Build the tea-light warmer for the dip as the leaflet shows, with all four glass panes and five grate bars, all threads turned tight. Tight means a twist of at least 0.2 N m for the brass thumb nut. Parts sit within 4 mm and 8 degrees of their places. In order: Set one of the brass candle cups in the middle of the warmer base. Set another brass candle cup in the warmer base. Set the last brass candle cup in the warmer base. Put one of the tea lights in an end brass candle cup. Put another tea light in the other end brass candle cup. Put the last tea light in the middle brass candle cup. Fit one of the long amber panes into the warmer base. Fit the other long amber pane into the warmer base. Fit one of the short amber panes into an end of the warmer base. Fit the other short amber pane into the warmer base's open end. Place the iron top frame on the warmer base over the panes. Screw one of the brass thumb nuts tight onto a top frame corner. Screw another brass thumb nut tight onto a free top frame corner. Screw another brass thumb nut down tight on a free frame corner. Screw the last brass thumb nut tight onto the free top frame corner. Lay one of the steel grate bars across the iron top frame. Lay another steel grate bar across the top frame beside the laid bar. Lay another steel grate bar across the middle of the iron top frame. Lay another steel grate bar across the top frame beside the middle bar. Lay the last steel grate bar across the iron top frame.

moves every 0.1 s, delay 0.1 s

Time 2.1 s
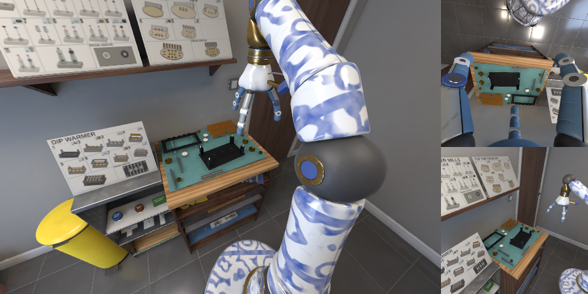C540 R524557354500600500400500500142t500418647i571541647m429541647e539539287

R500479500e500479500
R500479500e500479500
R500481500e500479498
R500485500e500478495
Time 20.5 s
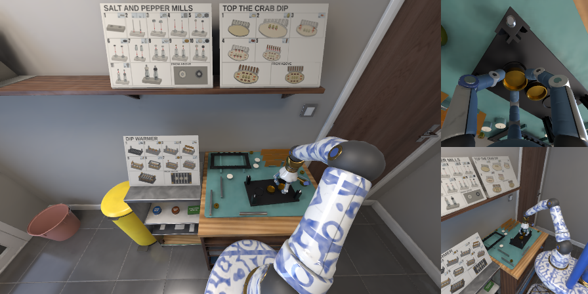C540 R588676372501600500404501473038t500473646i524514646m477513646e576562311

R500506500
hold
hold
R501501500t500507497i490494496m509494496
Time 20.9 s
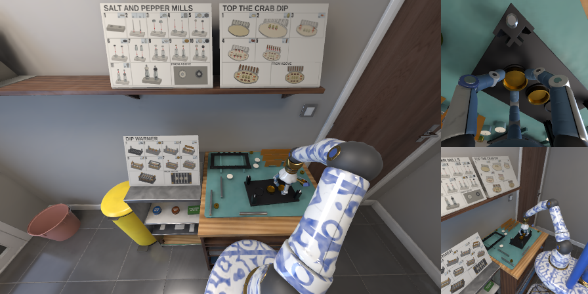C540 R588679372501600500404501473038t500473646i524514646m477513646e576563312

Rt500503499i497498499m503498499
Rt500499500i501500500m499500500
Rt500499500m499501500
Rt500498500i502501500m499501500
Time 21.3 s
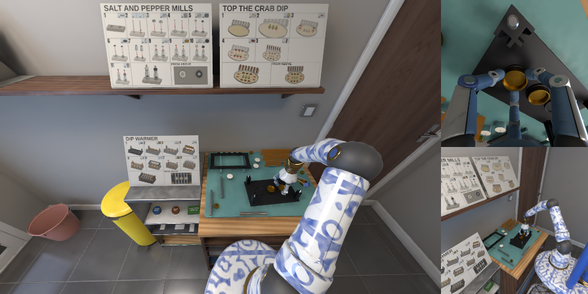C540 R589679372501600500404501473041t500471646i526514646m475514646e577563312

Rt500498500i502501500m498501500
Rt500494500i505503500m494504501
Rt500489500i509506500m487508501
Rt500485500i513508500m484509500
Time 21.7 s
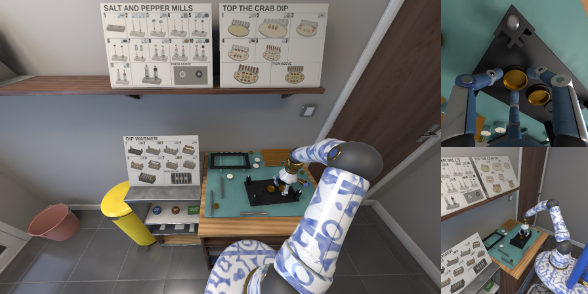C540 R589679372501600500404501473049t500467646i529516646m472516646e577563312

Rt500488500m488507500
Rt500492500m494504500
Rm498501500
R500497500
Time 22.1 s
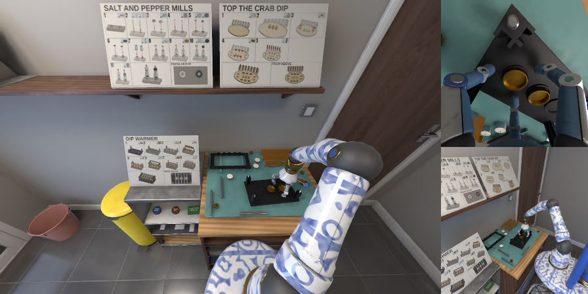C540 R589679372501600500404501473077t500453646i540523646m459524646e576563312

R500488500
R502477500
R508465502500499500500
R516459505499497500500
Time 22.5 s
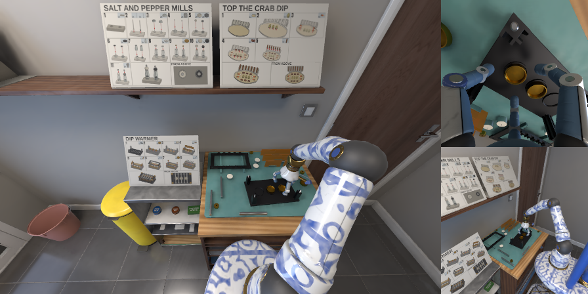C540 R589672372501600500404501473078t500453646i541523646m459523646e576561310

R528463509499494500500
R539471513499492500500
R549484516500491500500
R552496517500490500500
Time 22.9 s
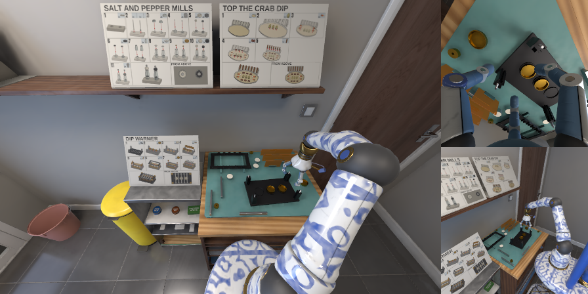C540 R605657377501600499407500463078t500453646i541523646m459523646e580562307

R550510516500490500500
R544522515500491500500
R533534511500493500500
R522540507500496499500
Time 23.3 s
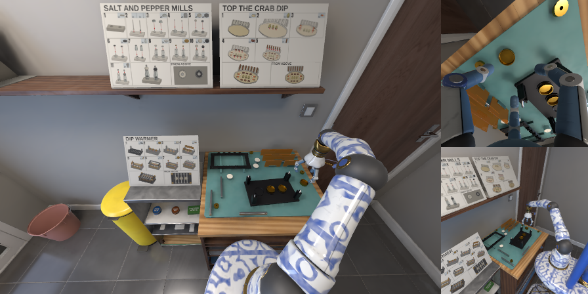C540 R622663382500600499412499452078t500453646i541523646m459523646e588574312

R512538504501498499500
R504529502501499499500
R501517500
hold
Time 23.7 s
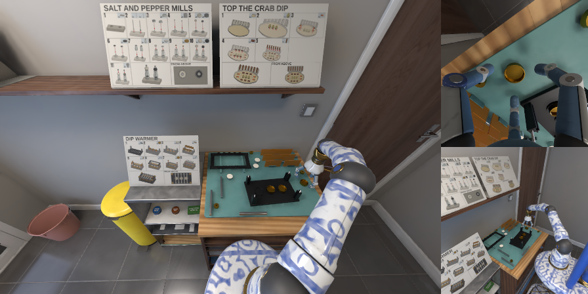C540 R626677384500600499414499450078t500453646i541523646m459523646e592585317

hold
hold
R499505501t500506500i495497500m505497500
R499510501t500511500i490494500m510495500
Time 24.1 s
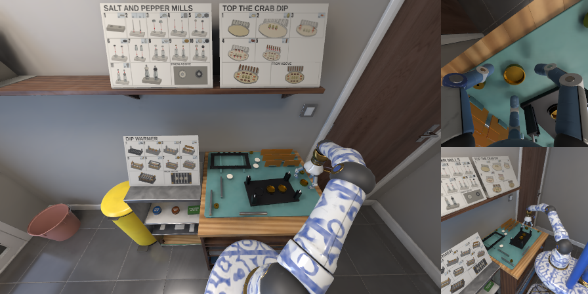C540 R627678384500600499414500450078t500453646i541523646m459523646e592585317

R499512501501500499500t500512500i490494500m510494500
R500510500t500512500i490494500m510494500
Rt500512500i490494500m510494500
R500502500t500511500i490494500m510494500
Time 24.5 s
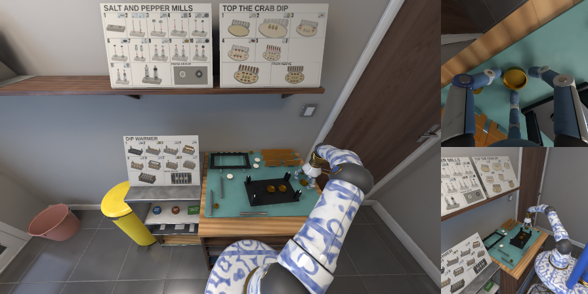C540 R626682384501600500414501450051t500467646i530517646m470517647e593587317

Rt500503499i496498499m504498499
Rt500505498i492495497m508496497
Rt500509496i487492494m512493494
R500498500t500510497m513493495
R500489500
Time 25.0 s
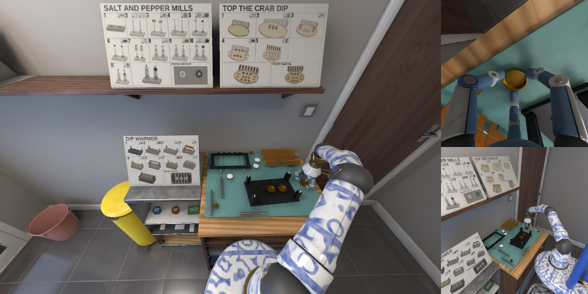C540 R626683384501600500414501450039t500473646i525514646m476514646e593587317

R499479499t500509497m511494496
R496470498i487493495
R491465498500499500500
R484464497500498501500
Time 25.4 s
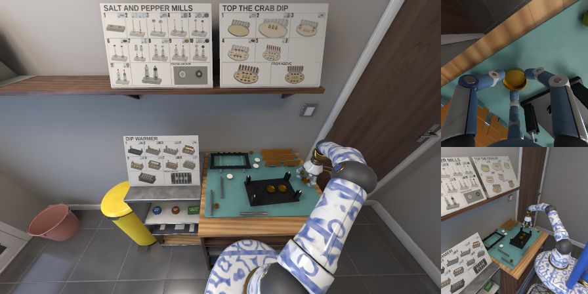C540 R626675384501600500414501450038t500473646i524514646m476513646e591583316

R476467495499497501500
R467475492499496500500
R458484491500495500500e486471486
R452494489500495501500
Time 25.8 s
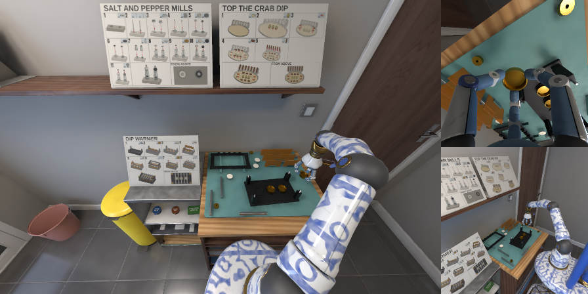C540 R616662382501600500416501446038t500473646i524514646m476513646e586571311

R449502488499495501500
R446507488499494501500
R445509488499494500500
R446510488500494500500
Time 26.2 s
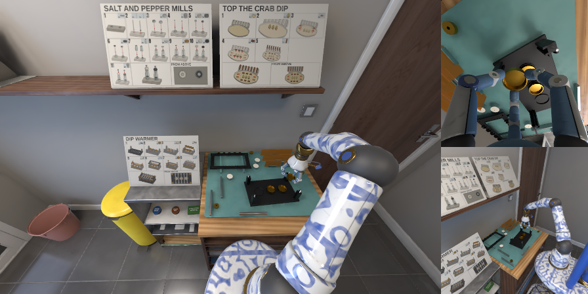C540 R591662377501600500421501439038t500473646i524514646m476513646e577559307

R447510488500494501500
R448510488499495501500
R449511488499495501500
R455514490500495501500
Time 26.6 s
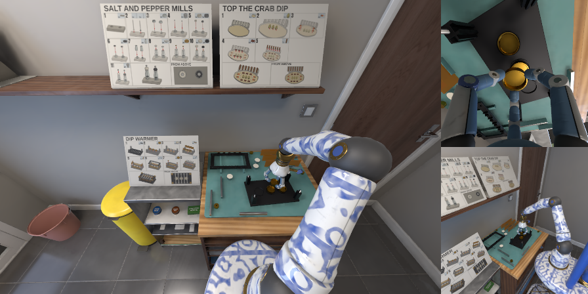C540 R572666372502600500426501433038t500473646i524514646m476513646e570555307

R464516492500496501500
R478517495
R488517497499499500500
R495510499500499500500
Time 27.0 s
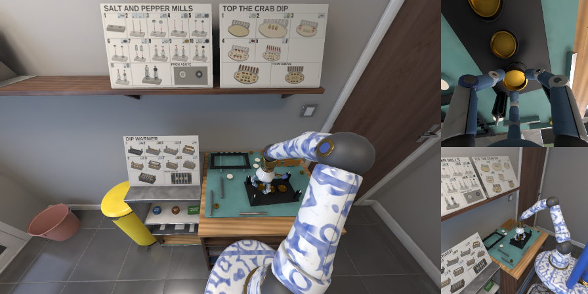C540 R557673369501600500429501429038t500473646i524514646m476513646e565555310

R499503500
Ri488492495
hold
R500500500
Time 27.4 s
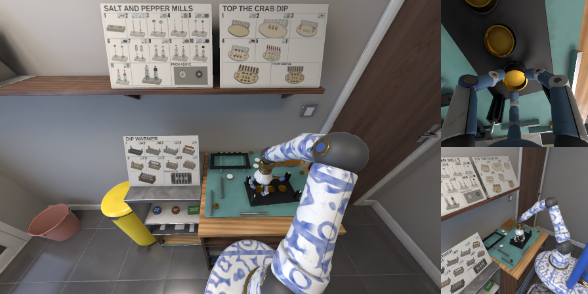C540 R555676369501600500430501429038t500473646i524513646m476513646e565556312

R501503499500500499500
R501506499500500498500
R500508500
R500507500
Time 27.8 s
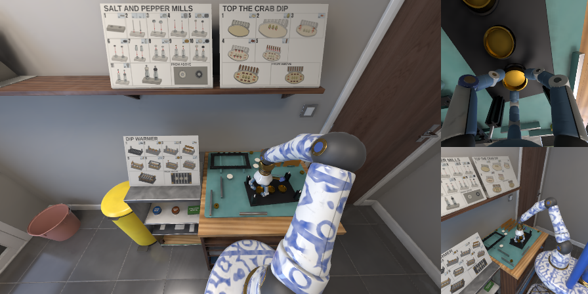C540 R555678369503600500430502429038t500473646i524513646m476513646e564557313

hold
hold
R500501500t500507497i491494496m508496497
Rt500502499i497498499m503499499
Rt500499500i501500500m499500500
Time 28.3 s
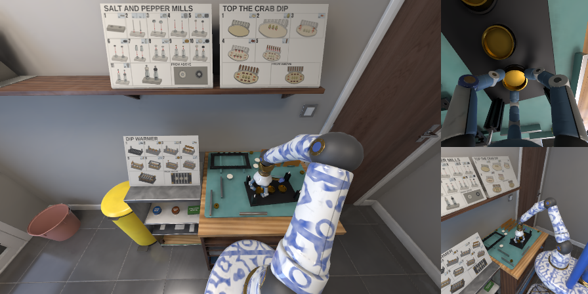C540 R556679369503600500430502429038t500473646i525513646m476513645e564558314

Rt500499500i501501500m499501500
Rt500499500i501501500m498501500
Rt500498500i501501500m497502501
R500500500t500494500i504503500m493504501
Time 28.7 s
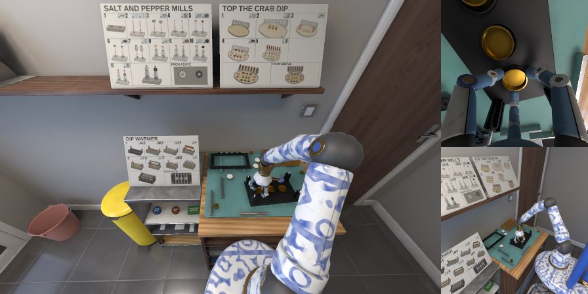C540 R556679369503600500430502429042t500471646i527514646m476513645e564558314

Rt500488500i509506500m486508501
Rt500488500i510507500m485509501
Rm491505501
Rm497502500
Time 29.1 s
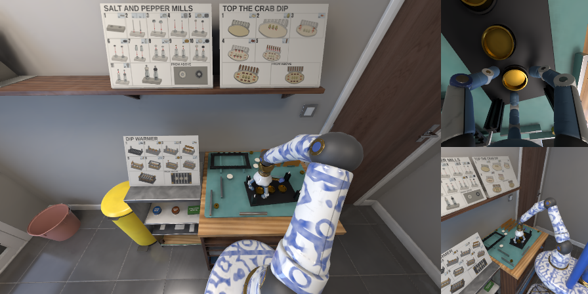C540 R556679369503600500430502429063t500460646i534519646m465520646e564558314

hold
R500498500m501500500
R500489500
R499477501
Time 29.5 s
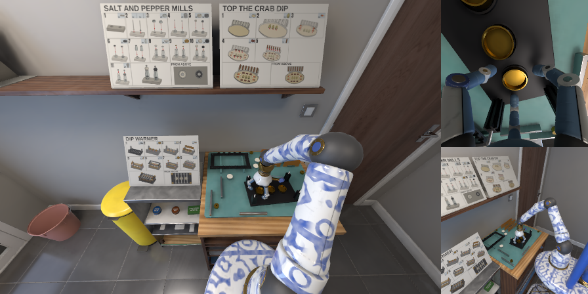C540 R556679369503600500430502429071t500457646i537522646m462522646e564558314

R495465503
R488460507
R477466515500499501500
R467478522499497501500
